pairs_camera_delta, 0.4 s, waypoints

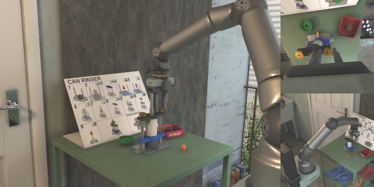R 79 57 1163, -1 98 20, 76 -13 63, 36. Camera 450, 1 -98 -20

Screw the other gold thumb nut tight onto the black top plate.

position x=+0 y=+0 z=+0 grip=-36
